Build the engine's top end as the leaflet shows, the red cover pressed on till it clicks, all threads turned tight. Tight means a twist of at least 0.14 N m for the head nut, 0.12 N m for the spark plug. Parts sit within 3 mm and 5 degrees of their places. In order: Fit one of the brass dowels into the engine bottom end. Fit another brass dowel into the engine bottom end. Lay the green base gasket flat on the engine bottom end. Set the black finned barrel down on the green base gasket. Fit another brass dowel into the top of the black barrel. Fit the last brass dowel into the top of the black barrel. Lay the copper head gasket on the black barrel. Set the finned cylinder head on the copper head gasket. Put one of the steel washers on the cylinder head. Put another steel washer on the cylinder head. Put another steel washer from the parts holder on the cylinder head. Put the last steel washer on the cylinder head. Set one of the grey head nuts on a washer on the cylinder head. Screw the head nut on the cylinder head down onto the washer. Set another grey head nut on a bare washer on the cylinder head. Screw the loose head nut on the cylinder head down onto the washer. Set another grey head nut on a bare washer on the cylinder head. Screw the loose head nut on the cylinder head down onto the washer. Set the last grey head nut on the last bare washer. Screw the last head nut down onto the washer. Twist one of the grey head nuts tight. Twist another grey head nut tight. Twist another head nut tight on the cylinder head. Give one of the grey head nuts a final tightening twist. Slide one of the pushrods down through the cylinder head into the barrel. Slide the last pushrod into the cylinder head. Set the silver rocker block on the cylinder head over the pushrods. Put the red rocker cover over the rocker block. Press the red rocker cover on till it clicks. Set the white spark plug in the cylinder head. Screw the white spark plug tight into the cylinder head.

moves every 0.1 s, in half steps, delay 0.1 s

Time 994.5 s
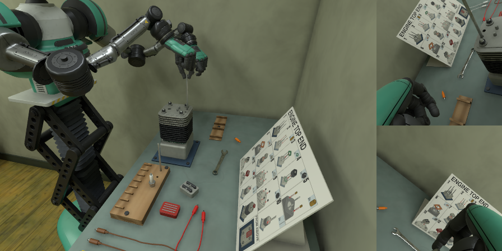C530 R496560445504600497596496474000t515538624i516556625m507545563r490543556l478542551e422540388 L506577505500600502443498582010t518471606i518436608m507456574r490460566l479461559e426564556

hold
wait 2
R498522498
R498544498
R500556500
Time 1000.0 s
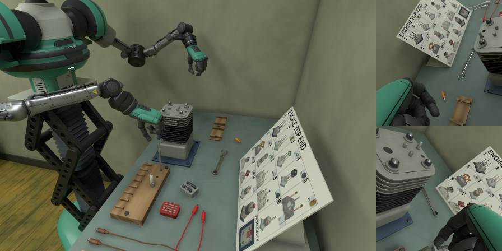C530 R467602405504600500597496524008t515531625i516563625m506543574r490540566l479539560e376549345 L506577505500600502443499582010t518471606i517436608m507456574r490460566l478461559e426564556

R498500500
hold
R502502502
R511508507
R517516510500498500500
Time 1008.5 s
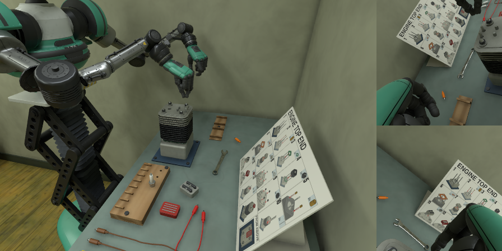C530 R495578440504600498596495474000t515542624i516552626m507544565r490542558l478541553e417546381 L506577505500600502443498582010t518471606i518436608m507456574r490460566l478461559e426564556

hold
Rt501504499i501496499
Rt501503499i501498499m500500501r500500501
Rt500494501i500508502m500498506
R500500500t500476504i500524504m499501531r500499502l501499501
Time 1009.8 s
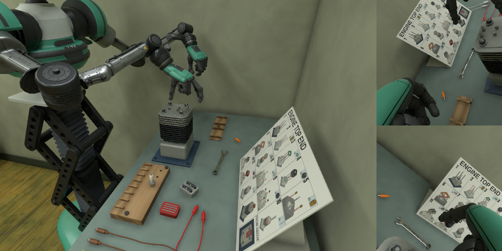C530 R495581441504600498596495474096t515488623i523606624m506606625r490540564l478540557e417547381 L506577505500600502443498582010t518471606i517436608m507456574r490460566l478461559e426564556

hold
hold
R498502478500504500500t500509501i500496501m500496500l501500501
R495506454500510500500t500512501i500490501m500490500
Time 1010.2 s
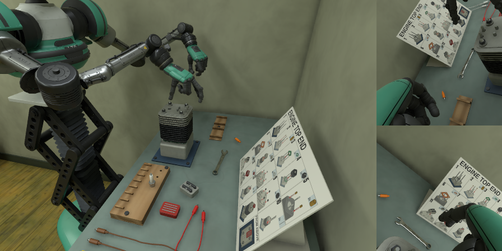C530 R495581441505600498596495474096t515488623i523606624m506607625r490540566l478539559e417547381 L506577505500600502443498582010t518471606i517436608m507456574r490460566l478461559e426564556

R494522426500516502500t500512501i500488501m500488500
R494536408500522502500i500489500m500488500
R495554404500526502500t500504500i500495500m500495500
R498566410502526502500t500503500i501500500m500499500e466518464
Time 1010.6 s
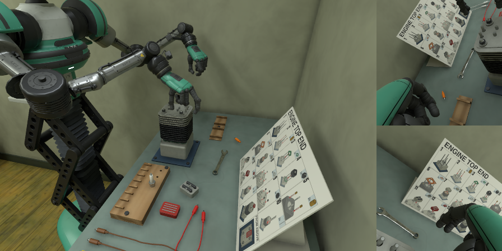C530 R493586424503600497592496461077t515501624i523592625m506593625r490540566l479539559e412549374 L506577505500600502443499582010t518471606i517436608m507456574r490460566l478461559e426564556

R501578419500522502500t500508500i500498500m500498500r500500499l500500499e469518473
R502584425500520502500t500501500i500499500m500498500r500500501l500499500e472520481
R502590431500518502500e475524489
R503592435500516500500r500500501l500500501e477526494
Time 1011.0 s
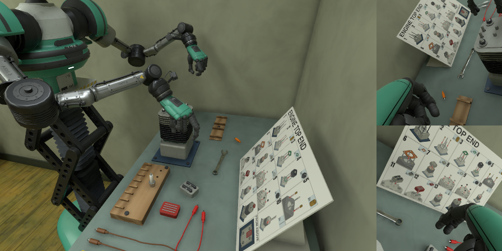C530 R493605406501600498584498446071t515504624i523591625m506591625r490540566l479539559e404554368 L506577505500600502443499582010t518471606i518436608m507456574r490460566l478461559e426564556

R505594437500514500500e482524498
R505590439500512500500
R504584445500510500500
R503572453500510500500
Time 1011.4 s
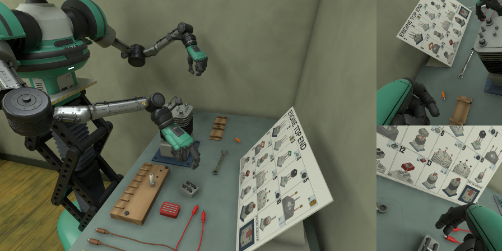C530 R494622395500600498579498439072t515503624i523591625m506591625r490540567l479539560e401558368 L506577505500600502443498582010t518471606i517436608m507456574r490460566l478461559e426564556

R502554466500508500500
R501538476500506500500
R501518488
hold
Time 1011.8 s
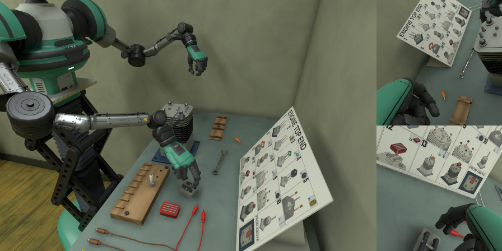C530 R494633388500600498576499435072t515503624i523591625m506591625r490540567l479539560e400562370 L506577505500600502443499582010t518471606i517436608m507456574r490460566l478461559e426564556

hold
R511508495
R521520488500500498500
R521530488
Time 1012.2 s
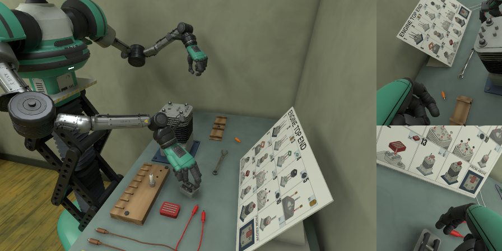C530 R496635387500600498576499435072t515503624i523591625m506591625r490540567l479539560e401562371 L506577505500600502443499582010t518471606i517436608m507456574r490460566l478461559e426564556

R513534493
R506532497
R502526500
R498516500
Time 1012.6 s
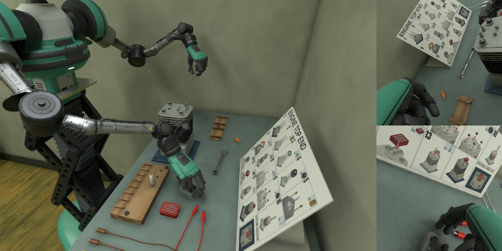C530 R498641386501600498576498435072t515503624i523591625m506591625r490540567l479539560e403563375 L506577505500600502443498582010t518471606i518436608m507456574r490460566l478461559e426564556

hold
hold
hold
Rt500506500i500495500m500495500
hold
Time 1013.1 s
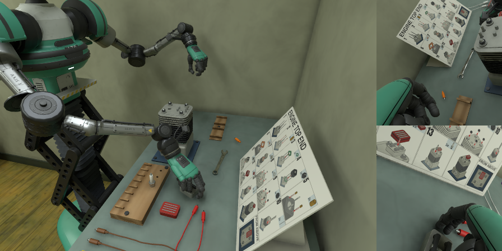C530 R498643386501600498576498435072t515503624i523591625m506591625r490540567l479539560e403564376 L506577505500600502443498582010t518471606i517436608m507456574r490460566l478461559e426564556

Ri500495500m500495500
Rt500505500i500495500m500495500
Rt500505500i500495500m500495500
Rt499500500i500495500m500495500
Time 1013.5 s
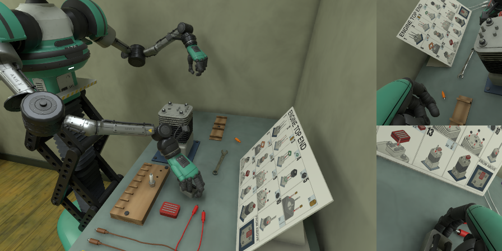C530 R498643386501600498576498435059t515510624i523584625m506584625r490540567l479539560e403564376 L506577505500600502443498582010t518471606i517436608m507456574r490460566l478461559e426564556

Rt500498500i500495500m500495500
Rt500502500i500499500m500499500
Rt501512500i500498500m500498500r500500498l500500498
R500498500t501519498i500496499m500496499r500500497
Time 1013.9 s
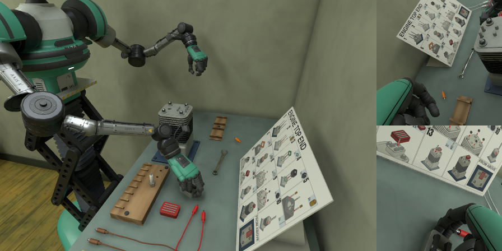C530 R498643386501600498576498435056t515509624i523580625m506580625r490540567l479539560e403564376 L506577505500600502443498582010t518471606i517436608m507456574r490460566l478461559e426564556

Rt501519498i499492499m500493499l501500497
Rt501518498i499489499m500491498r500500497
Rm500490498r500500497l501501497
Rr500500497
Rr500500497l500500498
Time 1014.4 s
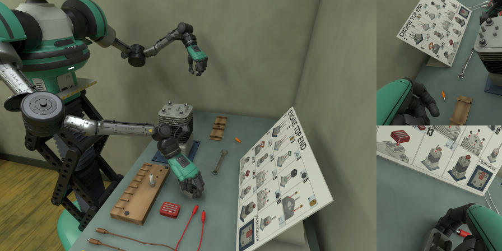C530 R498643385501600498576498435053t515513625i523581625m506581625r490540562l479539556e403564376 L506577505500600502443498582010t518471606i517436608m507456574r490460566l478461559e426564556

R500486500t501518497r500500497l500500498
R500464502e500484482
R501436510500498500500r500501497l500501498e501478474
R501416524498496500500e501476474
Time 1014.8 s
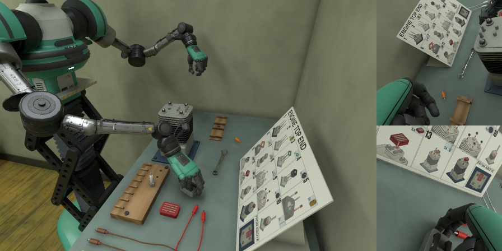C530 R498640386501600498576498435053t515513624i523580625m506581625r491540559l479540553e403563375 L506577505500600502443498582010t518471606i517436608m507456574r490460566l478461559e426564556

R502406540500496500500e506478481
R502406552500496500500r499501499l500501499e513476491
R502408558500496500500
R501412562500496500500
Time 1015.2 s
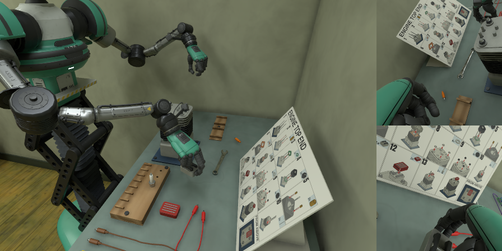C530 R499619395502600498578497437053t515513624i523580625m506581625r490541557l479541552e405557371 L506577505500600502443498582010t518471606i517436608m507456574r490460566l478461559e426564556

R499412563500494500500r500501499
R497412565500492502500
R495414565500490502500e526472513
R495414565500488500500e526470513
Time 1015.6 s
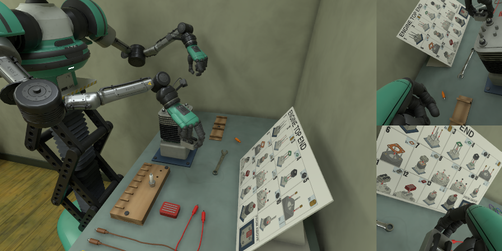C530 R499603406502600498580497440053t515513624i523580625m506581625r490542556l478542551e408554372 L506577505500600502443498582010t518471606i517436608m507456574r490460566l478461559e426564556

R492418569500484500500e526472515
R488424574500482502500
R485438582500478502500
R480456591500472500500
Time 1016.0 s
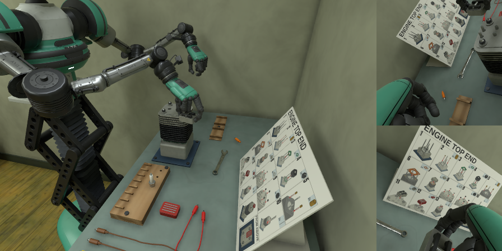C530 R497587421502600498586498449053t515513624i523580625m506581625r490542556l478542551e413548376 L506577505500600502443498582010t518471606i517436608m507456574r490460566l478461559e426564556

R478476591500470500500
R477488583500472500500
R483502562502478500500
R490514535502486500500
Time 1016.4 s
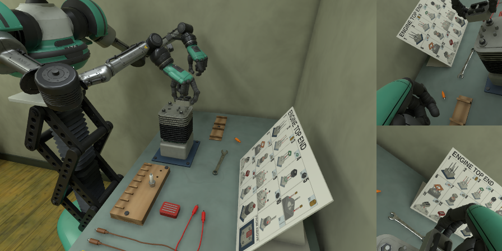C530 R493581439502600498595498467053t515513624i523580625m506581625r490542556l478542551e417547382 L506577505500600502443498582010t518471606i517436608m507456574r490460566l478461559e426564556

R495516513e500500500
Re500498498
hold
hold
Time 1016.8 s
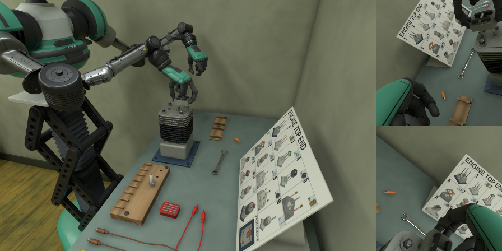C530 R492583444502600499596498473053t515513624i523580625m506581625r490542556l478542551e417548383 L506577505500600502443498582010t518471606i517436608m507456574r490460566l478461559e426564556

R498500500
hold
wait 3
R498502500
R498504500500498498500
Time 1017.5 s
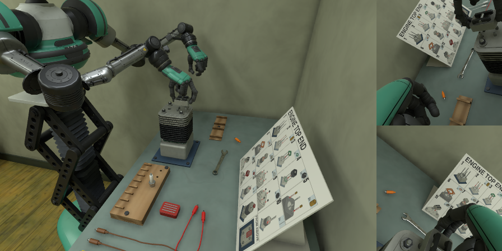C530 R492583444502600499596498473053t515513624i523580625m506581625r490542556l478542551e417548383 L506577505500600502443498582010t518471606i517436608m507456574r490460566l478461559e426564556

R496506500
R496506500502498496500
R496506502
R498508502500498498500
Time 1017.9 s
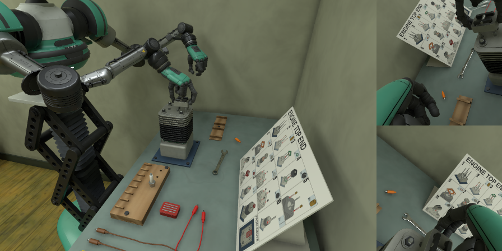C530 R492585444503600499597496474053t515513624i523580625m506581625r490542556l478542551e416549382 L506577505500600502443498582010t518471606i517436608m507456574r490460566l478461559e426564556

R500508500
R500510500
R500510500
R500510500
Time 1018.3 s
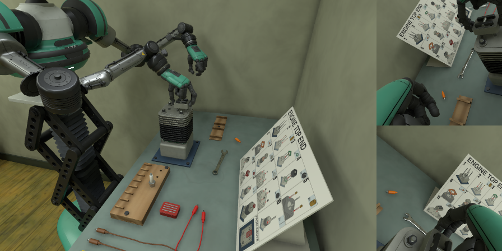C530 R491587444504600499597496475053t515513624i523580625m506580625r490542556l478542551e415550382 L506577505500600502443498582010t518471606i518436608m507456574r490460566l478461559e426564556

R498508500
R498508500
R500508500
R500510500
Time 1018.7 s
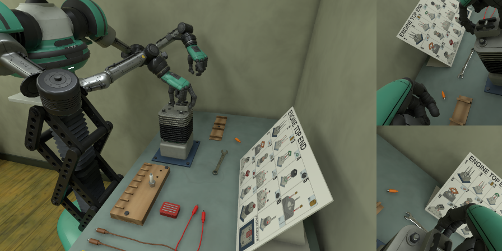C530 R491589444504600499597496475053t515513624i523580625m506581625r490542556l478542551e415551382 L506577505500600502443498582010t518471606i517436608m507456574r490460566l478461559e426564556

R498510500
R498508500
R500498500t501518497i500491499m500491498r500501500
R500500500i500491499l500500499
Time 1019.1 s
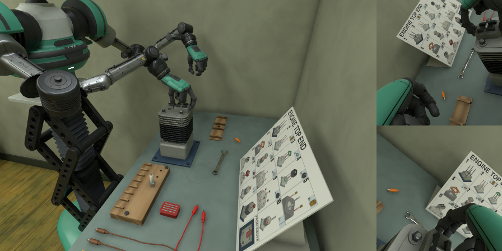C530 R491591444505600499597495475047t516516624i523578625m506579625r490542556l478542551e415552382 L506577505500600502443499582010t518471606i517436608m507456574r490460566l478461559e426564556

hold
hold
Ri500491499
Rm500491499
R500498500
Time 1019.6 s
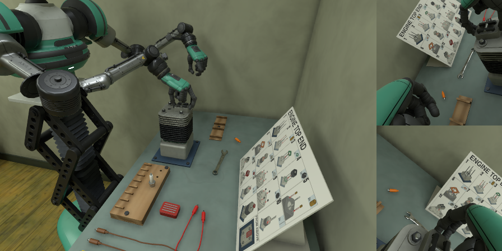C530 R491590444504600499597495475048t515516624i524578625m507579625r490543556l478542550e415552382 L506577505500600502443499582010t518471606i518436608m507456574r490460566l478461559e426564556

hold
Ri499490499
Rt501518497
Rm499490498
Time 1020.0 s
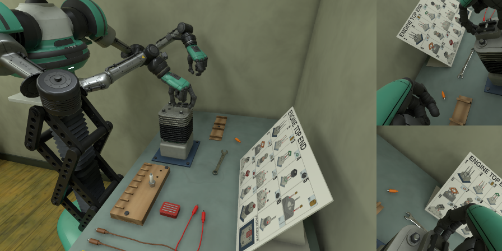C530 R492589444504600499597495475047t515516624i523578625m507578625r490543556l478542550e415551382 L506577505500600502443499582010t518471606i517436608m507456574r490460566l478461559e426564556

hold
R500506500t500512499i500494499m499494499r500500501l501500501
Rt500503500i500499500m500499500r500499503l501499503
Rt500498500i500502500m500502500r500498504l501498504
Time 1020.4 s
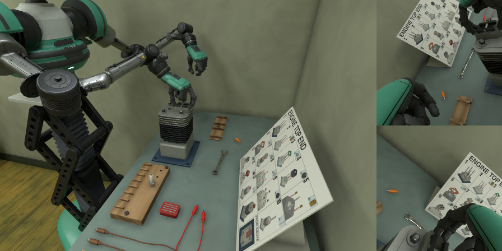C530 R492589444505600499597495475047t515515624i523578626m506578625r490543557l478541551e415551382 L506577505500600502443499582010t518471606i517436608m507456574r490460566l478461559e426564556

Rt500496500i500505500m500505500r500498504l500499504
Rt500493500i500507500m500507500r500499504l500499503
Rt500489500i500510500m500510500r500499504l500499504
Rt500492500m500507500r500499503l501499503
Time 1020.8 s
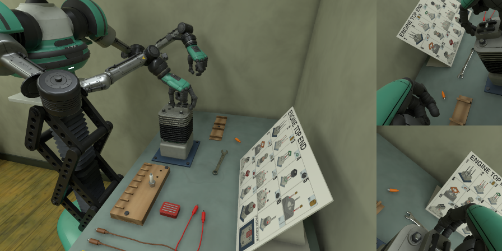C530 R492590444504600499597496475059t515510624i523584626m506584626r490541562l478540556e415552382 L506577505500600502443498582010t518471606i518436608m507456574r490460566l479461559e426564556

Rt500496500i500504500r500500502
R500500500r500500502l501500502
hold
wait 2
R498494500
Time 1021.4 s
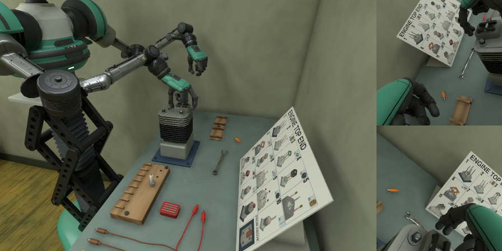C530 R492590444504600499597496475070t515504624i523589626m506589625r490540566l479539559e415552382 L506577505500600502443498582010t518471606i518436608m507456574r490460566l479461559e426564556

R498484500
R500472498
R500466498
R500470500
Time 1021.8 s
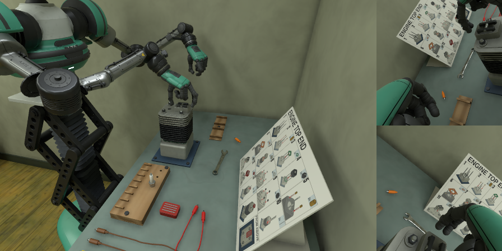C530 R492586444504600499597496475070t515504624i523589626m506589625r490540566l479539560e415551382 L506577505500600502443498582010t518471606i518436608m507456574r490460566l479461559e426564556

R500482500
hold
hold
R496504478t500499500i501501500m500501500
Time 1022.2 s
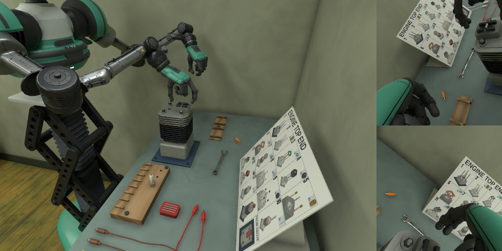C530 R492583444504600499597496475070t515504624i523589626m506589625r490540566l479539560e416549382 L506577505500600502443498582010t518471606i517436608m507456574r490460566l479461559e426564556

R491510451500502500500
R485518423500504502500
R484524407i500501500m500501500e456504432
R483532401500502502500e450502429
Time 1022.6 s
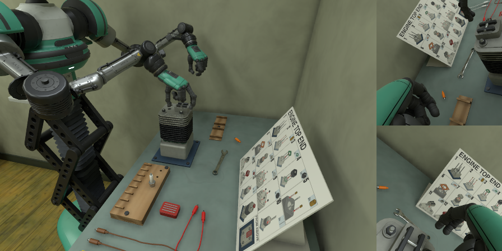C530 R489586433504600499596496474072t515503624i524590626m506590625r490540566l479539560e412551375 L506577505500600502443499582010t518471606i518436608m507456574r490460566l479461559e426564556

R485542403e447504435
R486552407500502502500e445508444
R488556411e446506452
R488560413500502502500
